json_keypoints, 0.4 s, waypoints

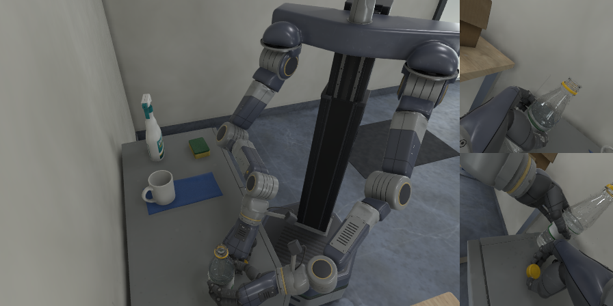R 582 -90 15, 0 0 -100, 100 -9 0, 27, tips 15 25 124, 24 66 125, 7 68 125, -10 40 65, -21 39 58. L 681 -102 103, -13 -95 -29, -99 14 0, 55, tips 13 -10 124, 21 -80 126, 4 -80 126, -13 -81 122, -28 -75 109. Camera 1010 103 811, -68 -37 -64, -47 88 -1
{"right": {"points": [581.6, -89.9, 134.9, 558.3, -88.3, 14.9, 604.9, -92.4, 14.9], "thumb": [15.2, 25.1, 124.3], "index": [23.6, 66.2, 125.3], "middle": [6.5, 67.6, 125.0], "ring": [-9.8, 40.2, 64.5], "little": [-21.5, 38.9, 58.3]}, "left": {"points": [696.6, 11.5, 138.4, 643.9, -97.1, 103.4, 718.0, -107.3, 103.5], "thumb": [12.7, -10.2, 124.0], "index": [21.1, -79.9, 125.6], "middle": [4.2, -80.3, 126.1], "ring": [-12.6, -80.9, 121.9], "little": [-27.5, -75.0, 109.0]}}

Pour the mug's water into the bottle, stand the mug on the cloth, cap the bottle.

{"right": {"points": [581.5, -89.9, 134.8, 565.9, -88.8, 14.8, 597.5, -91.8, 14.8], "thumb": [15.2, 31.5, 123.5], "index": [23.7, 62.1, 124.5], "middle": [6.5, 63.6, 124.9], "ring": [-9.7, 40.1, 60.0], "little": [-20.3, 39.9, 54.6]}, "left": {"points": [696.7, 11.2, 137.9, 652.1, -98.5, 102.5, 710.9, -106.5, 102.9], "thumb": [11.6, -23.5, 123.0], "index": [20.9, -75.0, 124.7], "middle": [3.8, -71.9, 125.0], "ring": [-12.5, -79.5, 121.7], "little": [-27.5, -74.8, 108.9]}}
